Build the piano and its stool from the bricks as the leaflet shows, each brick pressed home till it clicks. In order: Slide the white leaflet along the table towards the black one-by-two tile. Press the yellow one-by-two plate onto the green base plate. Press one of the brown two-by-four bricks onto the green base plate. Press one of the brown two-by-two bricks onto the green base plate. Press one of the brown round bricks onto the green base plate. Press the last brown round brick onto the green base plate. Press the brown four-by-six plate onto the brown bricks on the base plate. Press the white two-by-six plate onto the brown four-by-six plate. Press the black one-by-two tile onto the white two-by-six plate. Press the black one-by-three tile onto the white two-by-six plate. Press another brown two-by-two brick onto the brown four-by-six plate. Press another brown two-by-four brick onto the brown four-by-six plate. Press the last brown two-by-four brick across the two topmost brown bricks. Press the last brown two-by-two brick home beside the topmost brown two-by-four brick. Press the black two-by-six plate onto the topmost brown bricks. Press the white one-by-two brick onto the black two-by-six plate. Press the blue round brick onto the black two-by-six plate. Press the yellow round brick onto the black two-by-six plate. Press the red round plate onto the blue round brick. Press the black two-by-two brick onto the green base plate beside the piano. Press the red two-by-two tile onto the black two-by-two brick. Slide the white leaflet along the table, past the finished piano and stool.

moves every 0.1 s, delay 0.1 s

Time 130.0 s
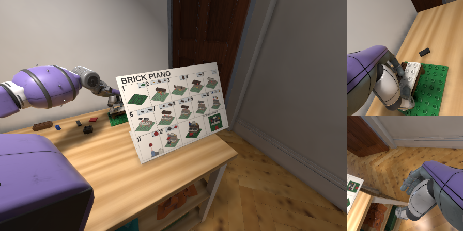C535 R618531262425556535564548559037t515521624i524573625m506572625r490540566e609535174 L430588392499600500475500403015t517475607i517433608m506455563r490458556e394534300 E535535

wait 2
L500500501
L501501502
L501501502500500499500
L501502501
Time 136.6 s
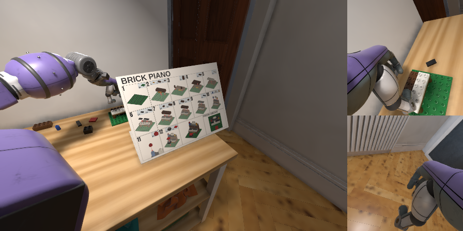C535 R655571199500600502589501454025t516519606i516575607m506543575r490541566e593518145 L431576393502600501476501403023t517480606i517426607m506457574r490460566e395532301 E535535

hold
R500500500
hold
R498501501
R488503506499499500500e500503499
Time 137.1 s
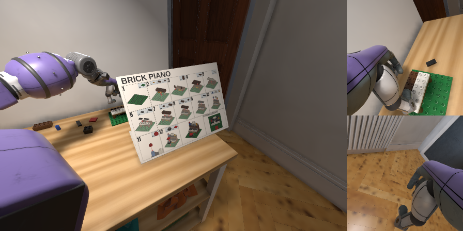C535 R657572196500600500587500451025t516519606i516575607m506543575r490541566e593518145 L431576393502600501476501403023t517480606i517426607m506457574r490460566e395532301 E535535

R476504512499498501500
R463503515500497501500
R457502515500497500500
R457501514501497500500
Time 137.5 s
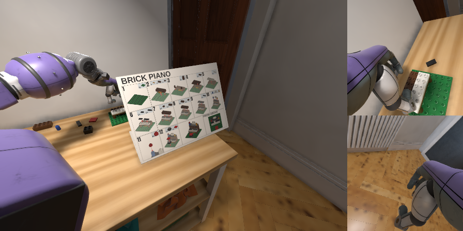C535 R647573201500600499589500454025t516519606i516575607m506543575r490541566e592518145 L431576393501600501476501403023t517480606i517426607m506457574r490460566e395532301 E535535

R462501512501497500500
R469500510
R477500507500499501500
R488501504
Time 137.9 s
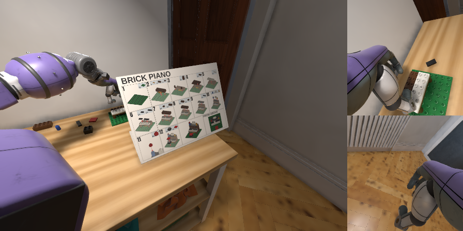C535 R630574206501600500590499457025t516519606i516575607m506543575r490541566e591516144 L431576393501600501476501403023t517480606i517426607m506457574r490460566e395532301 E535535

hold
hold
hold
B500500501
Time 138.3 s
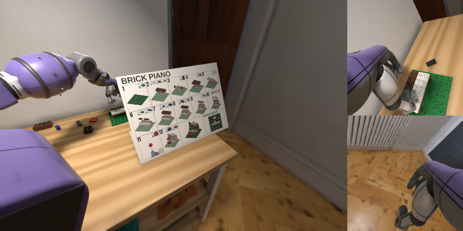C535 R627574207500600500591500457025t516519606i516575607m506543575r490541566e591516144 L431576393501600501476501403023t517480606i517426607m506457574r490460566e395532301 E535535

B500499502
B501497503
B501496505
B502495507
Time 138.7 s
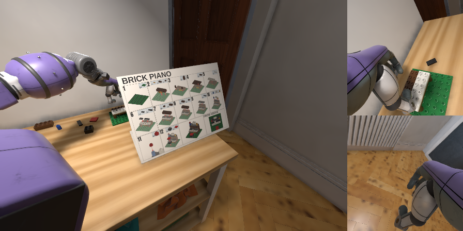C535 R627574207500600500591500457025t516519606i516575607m506543575r490541566e591516144 L431576393502600501476501403023t517480606i517426607m506457574r490460566e395532301 E535535

B502493509
B503492510
B503491512
B504489514
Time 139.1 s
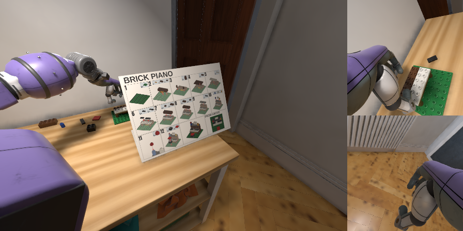C535 R627574207500600500591500457025t516519606i516575607m506543575r490541566e590516144 L431576393502600501476501403023t517480606i517426607m506457574r490460566e395532301 E535535

B504488515
B504487516
B505486519
B506484520
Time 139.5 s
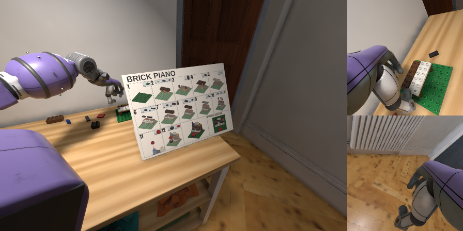C535 R627574207500600500591500457025t516519606i516575607m506543575r490541566e591516144 L431576393502600501476501403023t517480606i517426607m506457574r490460566e395532301 E535535

B506483522
B506482524
L500500500 B507481525
B507479526
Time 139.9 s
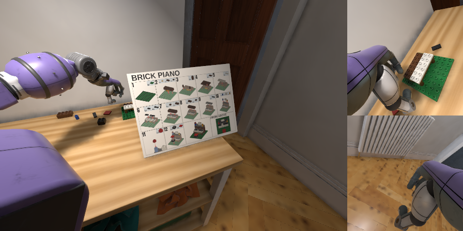C535 R627574207500600500591500457025t516519606i516575607m506543575r490541566e591516144 L431576393502600501476501403023t517480606i517426607m506457574r490460566e395532301 E535535

B508478528
B509477530
B509476531
B509475532
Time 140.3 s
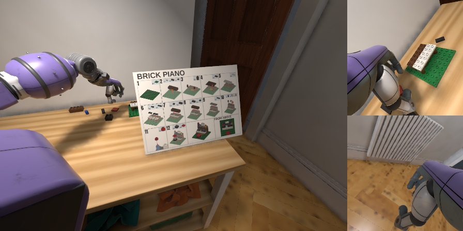C535 R627574207500600500591500457025t516519606i516575607m506543575r490541566e589516143 L431576393502600501476501403023t517480606i517426607m506457574r490460566e395532302 E535535

B509474533
B510473535
B510472537
B510471538
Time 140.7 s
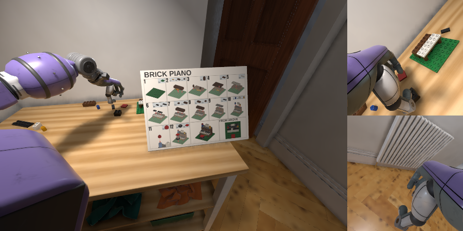C535 R627574207500600500591500457025t516519606i516575607m506543575r490541566e589517143 L431576393502600501476501403023t517480606i517426607m506457574r490460566e395532303 E535535

B511470539
B512470539
B512468541
B512467542
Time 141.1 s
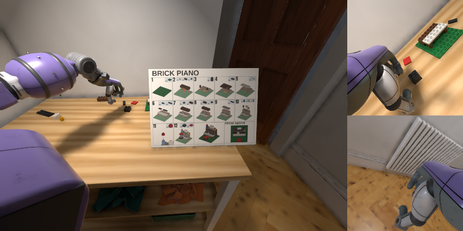C535 R627574207500600500591500457025t516519606i516575607m506543575r490541566e589516143 L431576393502600501476501403023t517480606i517426607m506457574r490460566e395532303 E535535

B512467543
B513466545
B513466544
B513465546
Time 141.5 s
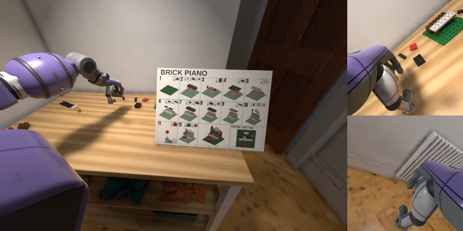C535 R627574207500600500591500457025t516519606i516575607m506543575r490541566e588516143 L431576393502600501476501403023t517480606i517426607m506457574r490460566e395532303 E535535

B513464547
B514464547
B514463548
B514463548
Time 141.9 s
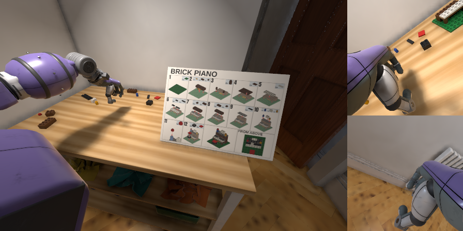C535 R627574207500600500590500457025t516519606i516575607m506543575r490541566e588517143 L431576393502600501476501403023t517480606i517426607m506457574r490460566e395532303 E535535

B514462549
B515462549
B515461551
B515461551
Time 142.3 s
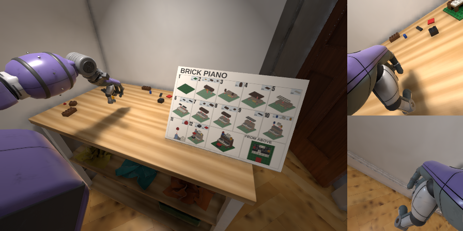C535 R627574207500600500590500457025t516519606i516575607m506543575r490541566e588517143 L431576393502600501476501403023t517480606i517426607m506457574r490460566e395532303 E535535

B515460552
B515461551
B515460552
B515460552
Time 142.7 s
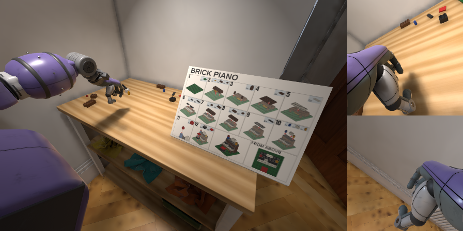C535 R627574207500600500591500457025t516519606i516575607m506543575r490541566e588517143 L431576393502600501476501403023t517480606i517426607m506457574r490460566e395532303 E535535

B515460552
B515460551
B516460553
B516460553
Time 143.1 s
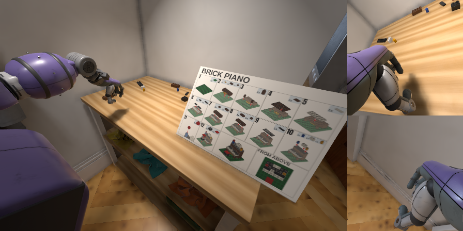C535 R627574207500600500590500457025t516519606i516575607m506543575r490541566e588517143 L431576393502600501476501403023t517480606i517426607m506457574r490460566e395532303 E535535

B516459553
B515460552
B515461551
B515461551
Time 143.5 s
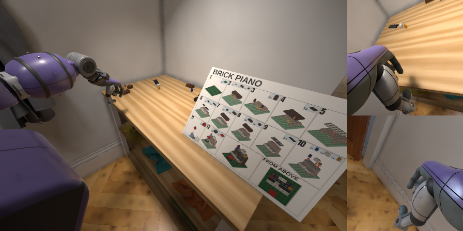C535 R627574207500600500591500457025t516519606i516575607m506543575r490541566e588517143 L431576393502600501476501403023t517480606i517426607m506457574r490460566e395532303 E535535

B515461551
B515461551
B515460552
B514462549
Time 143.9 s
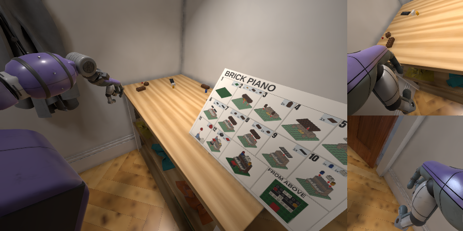C535 R627574207500600500590500457025t516519606i516575607m506543575r490541566e588516143 L431576393502600501476501403023t517480606i517426607m506457574r490460566e395532303 E535535

B514462550
B514463549
B515463548
B514463547
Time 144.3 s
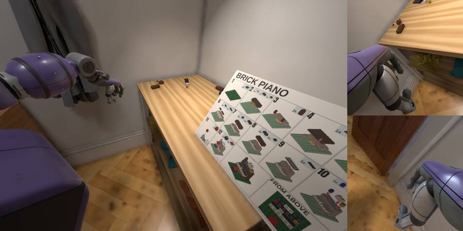C535 R627574207500600500590500457025t516519606i516575607m506543575r490541566e588517143 L431576393502600501476501403023t517480606i517426607m506457574r490460566e395532303 E535535

B513464547
B513464547
B513465545
B513466544
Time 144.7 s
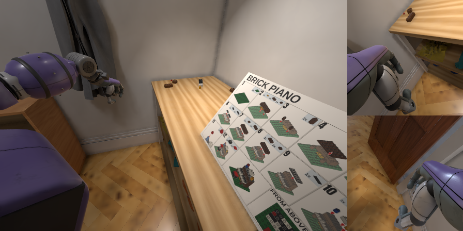C535 R627574207500600500590500457025t516519606i516575607m506543575r490541566e591517144 L431576393502600501476501403023t517480606i517426607m506457574r490460566e395532301 E535535

B513467543
B513467543
B512467543
B511469540
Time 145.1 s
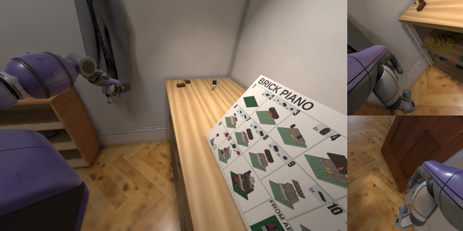C535 R627574207500600500590500457025t516519606i516575607m506543575r490541566e589516143 L431576393502600501476501403023t517480606i517426607m506457574r490460566e395532303 E535535

B511470539
B511471537
B511471537
B510473535
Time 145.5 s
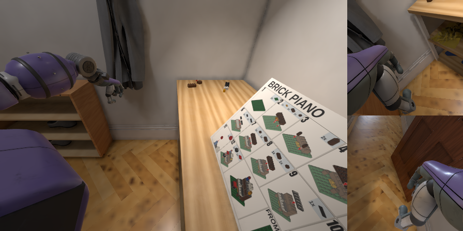C535 R627574207500600500590500457025t516519606i516575607m506543575r490541566e589516143 L431576393502600501476501403023t517480606i517426607m506457574r490460566e395532302 E535535

B509473535
B509475533
B509476532
B509477531
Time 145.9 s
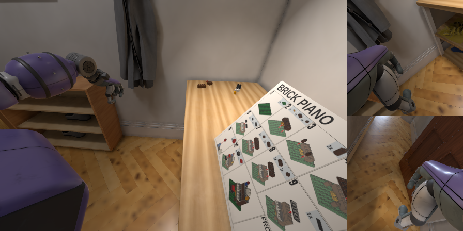C535 R627574207500600500591500457025t516519606i516575607m506543575r490541566e589517143 L431576393502600501476501403023t517480606i517426607m506457574r490460566e395532302 E535535

B508478529
B507478527
B507480525
B507481525
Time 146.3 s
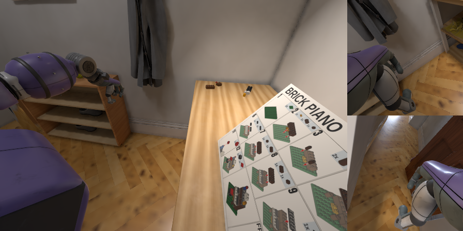C535 R627574207500600500591500457025t516519606i516575607m506543575r490541566e590516143 L431576393502600501476501403023t517480606i517426607m506457574r490460566e395532302 E535535

B506482523
B506483522
B505485520
B505486518
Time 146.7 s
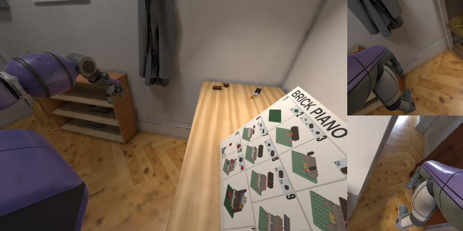C535 R627574207500600500591500457025t516519606i516575607m506543575r490541566e590517143 L431576393502600501476501403023t517480606i517426607m506457574r490460566e395532302 E535535

B504487516
B504488515
B504490513
B503491511
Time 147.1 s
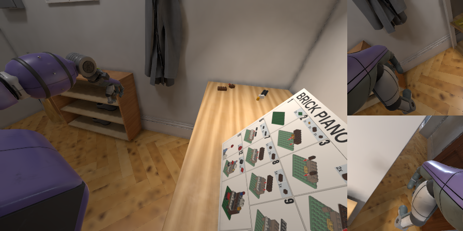C535 R627574207500600500591500457025t516519606i516575607m506543575r490541566e590516144 L431576393502600501476501403023t517480606i517426607m506457574r490460566e395532302 E535535

B502493510
B502494508
B502495506
B501496504
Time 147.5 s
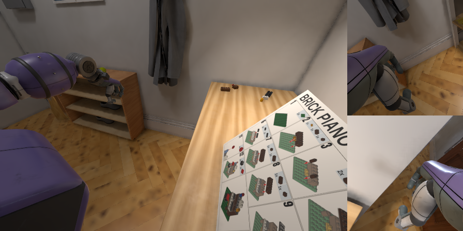C535 R627574207500600500591500457025t516519606i516575607m506543575r490541566e591516144 L431576393502600501476501403023t517480606i517426607m506457574r490460566e395532301 E535535

B501498503
hold
hold
hold
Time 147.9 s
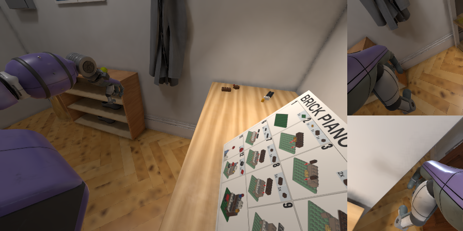C535 R627574207500600500591500457025t516519606i516575607m506543575r490541566e591516144 L431576393501600501476501403023t517480606i517426607m506457574r490460566e395532301 E535535

hold
E498500
E482503
E453507
E420511
E398514
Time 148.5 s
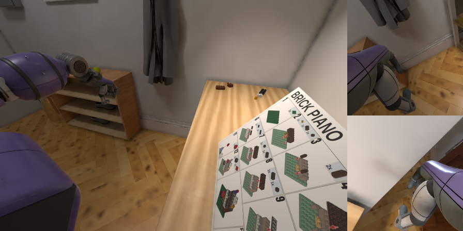C535 R628574212500600500592500461025t516519606i516575607m506543575r490541566e595516148 L424576391501600501480501402023t517480606i517426607m506457574r490460566e393532297 E533535

E393515
E408513
E441509
hold
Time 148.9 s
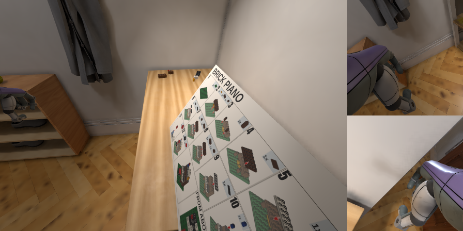C539 R622572273500600500600500507025t516519606i516575607m506543575r490541566e621515200 L360574340501600501526501403023t517480606i517426607m506457574r490460566e374530242 E506539

hold
hold
hold
hold
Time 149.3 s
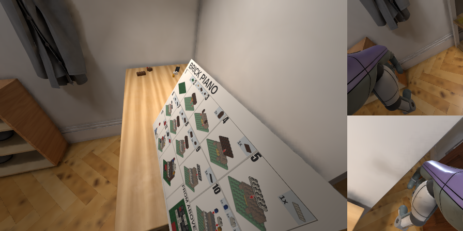C540 R617572285500600500599500517025t516519606i516575607m506543575r490541566e624515212 L350574326501600501536501407023t517480606i517426607m506457574r490460566e373530230 E500540

hold
R486498497498498504500
R470496495496496509500
R460495500496493512500
R456496509497490513500
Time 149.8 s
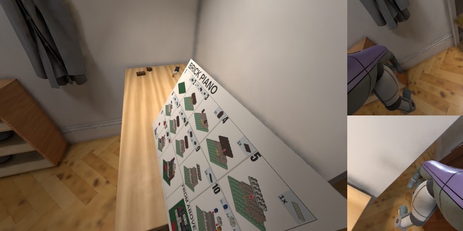C540 R608571284491600496597509521025t516519606i516575607m506543575r490541566e624516214 L349574326501600501536501407023t517480606i517426607m506457574r490460566e373530229 E500540

R459500523500486511500
R463504535502483510500
R471509543505482506500
R478512547507482503500
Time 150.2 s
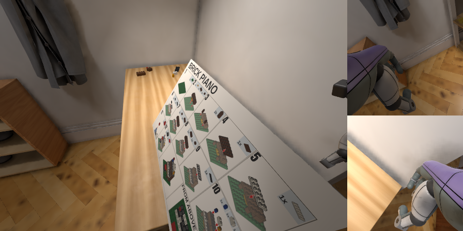C540 R590571295477597493588524542025t516519606i516575607m506543575r490541566e625527227 L349574326501600501536501407023t517480606i517426607m506457574r490460566e373530229 E500540

R480514549507483500500e490533539
R482516548506485496500e486530540
R481516549506487494500
R481517549505488493500
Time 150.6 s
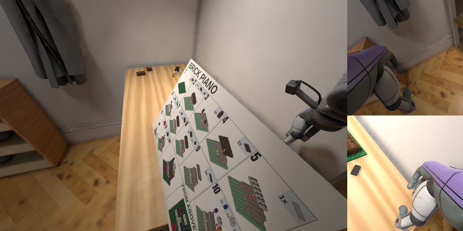C540 R582578317481598496575517564025t516519606i516575607m506543575r490541566e621542244 L349574326501600501536501407023t517480606i517426607m506457574r490460566e373530229 E500540

R481517547504490491500
R481517545503491490500
R483515541503493491500
R486514535503494492500
